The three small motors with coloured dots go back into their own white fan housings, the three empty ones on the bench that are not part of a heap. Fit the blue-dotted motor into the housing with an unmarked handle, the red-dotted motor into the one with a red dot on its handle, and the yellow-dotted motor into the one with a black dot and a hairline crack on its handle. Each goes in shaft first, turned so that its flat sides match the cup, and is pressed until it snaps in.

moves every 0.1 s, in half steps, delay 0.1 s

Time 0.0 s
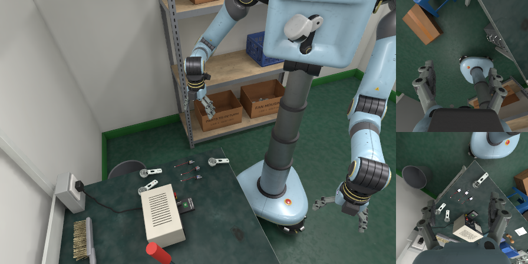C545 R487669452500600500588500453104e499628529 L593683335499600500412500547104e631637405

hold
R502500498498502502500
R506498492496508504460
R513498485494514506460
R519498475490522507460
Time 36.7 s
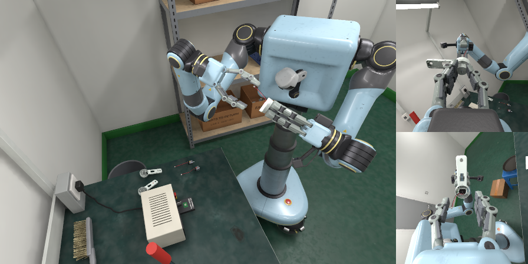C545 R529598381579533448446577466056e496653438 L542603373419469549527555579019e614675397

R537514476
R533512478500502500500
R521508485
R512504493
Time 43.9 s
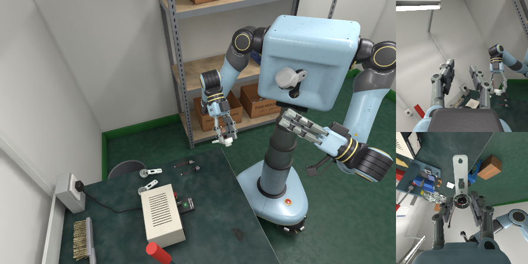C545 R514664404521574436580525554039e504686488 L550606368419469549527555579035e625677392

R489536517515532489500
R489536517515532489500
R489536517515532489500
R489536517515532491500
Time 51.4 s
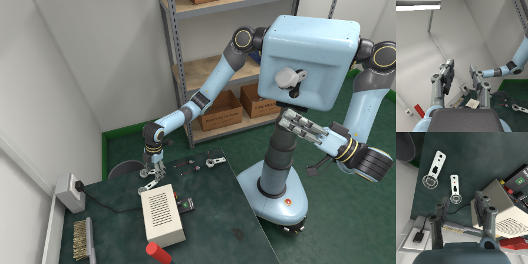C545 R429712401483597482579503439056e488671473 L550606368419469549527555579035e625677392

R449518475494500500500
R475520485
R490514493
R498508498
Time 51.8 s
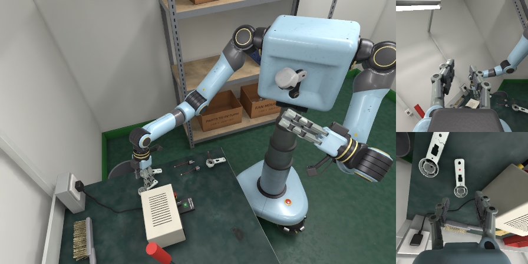C545 R422716397484597480579500439056e485667467 L550606368419469549527555579035e625677392

hold
hold
hold
hold
R498510498
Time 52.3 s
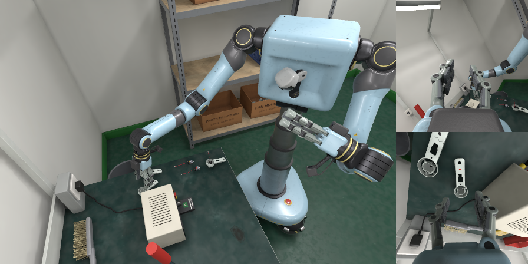C545 R422716397483597480579501439056e486667467 L550606368419469549527555579035e625677392

R494522494
R488534491
R485542489
R489544489
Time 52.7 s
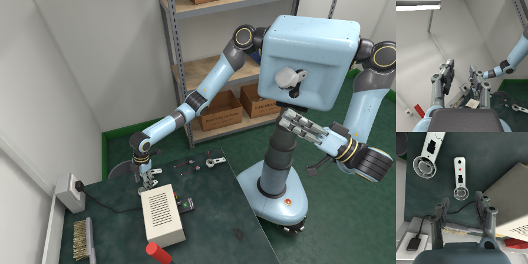C545 R420721396483597480579501439056e486666465 L550606368419469549527555579035e625677392

R492538492500500500500
R496526494
R498514496
hold
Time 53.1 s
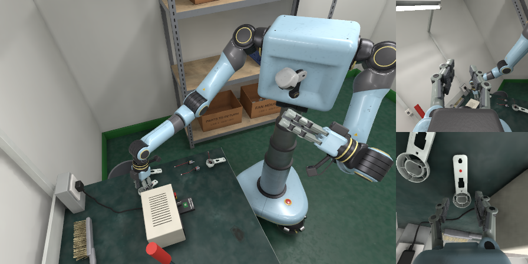C545 R418730394484597480579501439056e485662459 L550606368419469549527555579035e625677392

hold
R500498502498500500477
hold
R500500502500500500500
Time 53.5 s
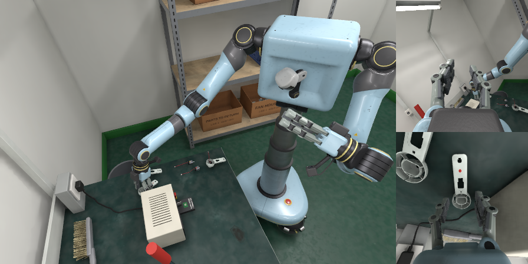C545 R418730394484597480579500439054e485662459 L550606368419469549527555579035e625677392

hold
hold
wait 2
R502500500500500500490
hold
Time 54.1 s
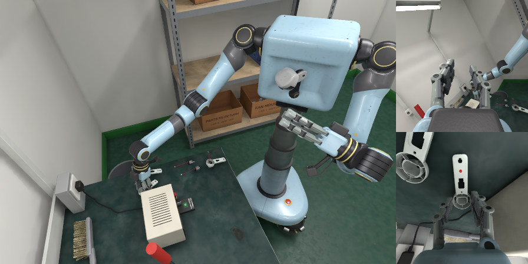C545 R418730394484597480579500439039e485662459 L550606368419469549527555579035e625677392

hold
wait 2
R500490500 L500504500502502498500
R500476500 L500512500506504496500
R500454500 L498520500510506493500
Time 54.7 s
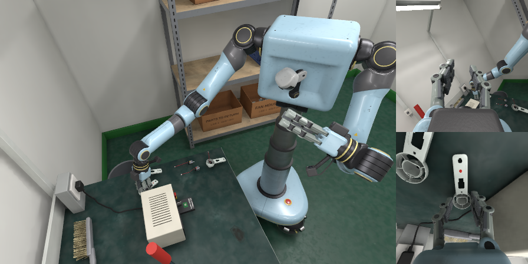C545 R418729394484597480579500439039e485663460 L550606368419469550529553580035e625677392

R502436500 L498528500515508489500
R508426500500496498500 L498534498517508489500
R516422501498490498500 L498536498519508489500
R530432500494480498500 L496534498519510487500
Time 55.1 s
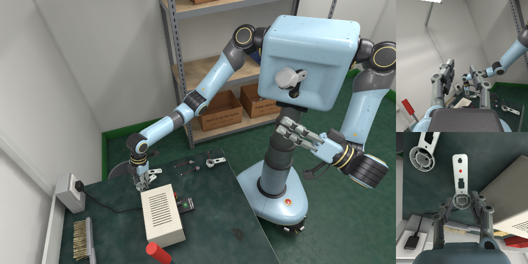C545 R419717394484597479580500439039e485663462 L550612368419470551536543583035e625679394

R542444496490472495500 L496534500519510487500
R550454495490468495500 L496534500519510487500
R552456495490466495500 L498534498519510489500
R554458495488464497500 L498536498519510489500
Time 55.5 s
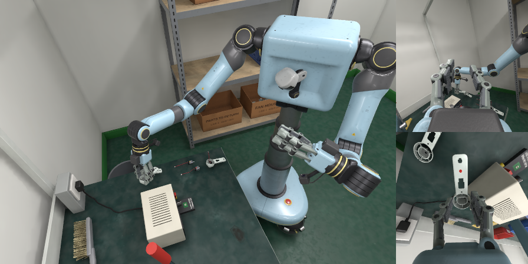C545 R429703393491595470591495458039e484667470 L548621367421469553547525585035e626681397

R554458495486464497500 L498536498517510489500
R554460495488464497500 L496534498517510489500
R554460493488464497500 L496534498519510489500
R556462493486466497500 L496536498519510489500
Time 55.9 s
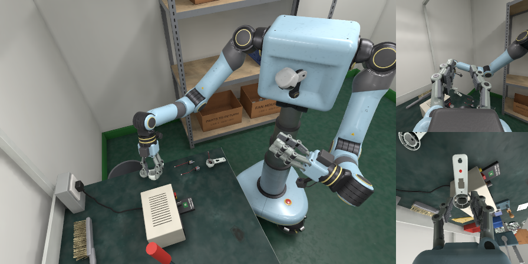C545 R439695392500592462598492481039e484668475 L548628367422468554554511584035e626682399

R559462491486466499500 L498536498519512489500
R558464493486464499500 L498534498519512489500
R559466491484464499500 L496534498519510489500
R559468491484466501500 L496534500519510489500
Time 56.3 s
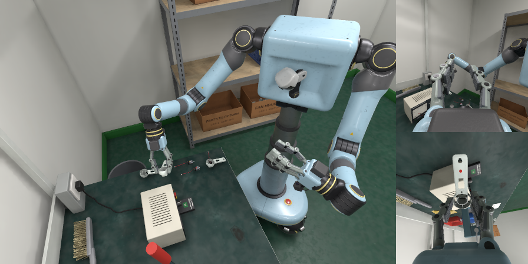C545 R452687390511588454599491507039e484670478 L547636366424466556561495579035e626682400

R561468491484466501500 L498534498519510489500
R563468490484466501500 L498534496519510489500
R561470489484466501500 L496536498519510491500
R563472490484468501500 L496536498519512491500
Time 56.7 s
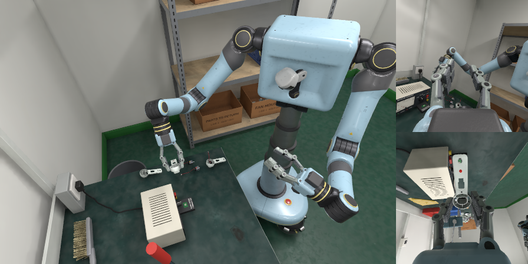C545 R465680388522583448595495532039e485671480 L546643365426464557566478572035e626683401

R565474490482468503500 L496534498519512491500
R565476488482468503500 L498534498519510491500
R565476488482468503500 L498534498519510489500
R567476488482468503500 L496536498519510489500
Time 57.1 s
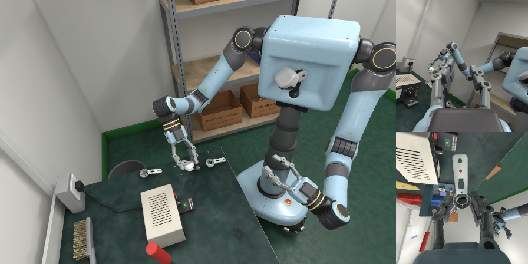C545 R478675386533576445584503554039e488674479 L545651365429460557570464562035e625683401

R567478488480468503500 L496536496519510491500
R567480488480468503500 L496536498521512491500
R567480488480470505500 L496534498521512491500
R567480486480470505500 L496534498518510493500
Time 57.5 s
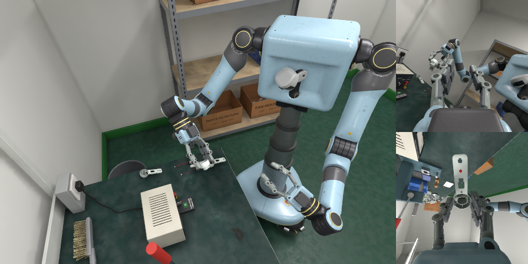C545 R493670383544569443568514571039e493677475 L545659364431456557572451549035e624682401

R569482486480472505500 L498534498518510493500
R569482486478472505500 L498536496519512491500
R569482488478472505500 L496536498521512491500
R569484488478472505500 L496534498520510493500
